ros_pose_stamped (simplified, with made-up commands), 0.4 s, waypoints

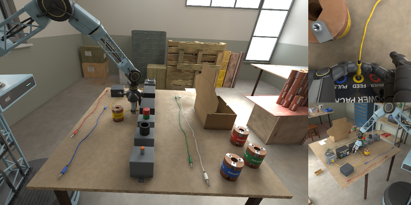R 798 70 816, 3 9 -100, 23 97 9, 5, tips 0 -17 157, 30 94 176, 0 12 159, -30 95 176. Base. Camera 697 -836 1360, 23 86 -46, 97 -24 4
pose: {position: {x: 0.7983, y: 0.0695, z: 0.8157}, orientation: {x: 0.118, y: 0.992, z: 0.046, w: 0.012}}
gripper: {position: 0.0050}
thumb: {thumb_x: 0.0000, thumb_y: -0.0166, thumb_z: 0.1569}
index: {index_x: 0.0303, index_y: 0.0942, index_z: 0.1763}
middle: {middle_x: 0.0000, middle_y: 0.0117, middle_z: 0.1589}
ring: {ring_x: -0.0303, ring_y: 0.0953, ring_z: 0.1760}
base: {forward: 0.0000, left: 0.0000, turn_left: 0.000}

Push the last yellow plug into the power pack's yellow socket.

pose: {position: {x: 0.8082, y: 0.0660, z: 0.8167}, orientation: {x: 0.087, y: 0.994, z: 0.045, w: 0.048}}
gripper: {position: 0.0000}
thumb: {thumb_x: 0.0000, thumb_y: 0.0019, thumb_z: 0.1448}
middle: {middle_x: 0.0000, middle_y: -0.0181, middle_z: 0.1376}
ring: {ring_x: -0.0303, ring_y: 0.0950, ring_z: 0.1761}
